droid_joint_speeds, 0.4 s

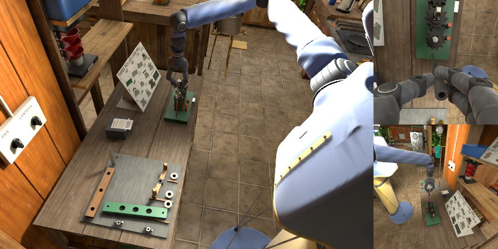R joints 111 58 -121 102 -77 11 -57, 719 -472 290, -6 2 -100, -99 -15 6, 1, tips 0 -13 176, 15 7 177, -15 13 178. Torso joints 902. Base. Camera 396 560 1116, 16 -67 -73, -95 -31 7

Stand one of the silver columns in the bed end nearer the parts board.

[-0.04, -0.03, 0.00, -0.06, 0.00, 0.05, -0.03, 1.00, 0.000, 0.000, 0.000, 0.000, 0.000, 0.000, 0.000, 0.000, 0.000, 0.000, 0.000, 0.000, 0.000]
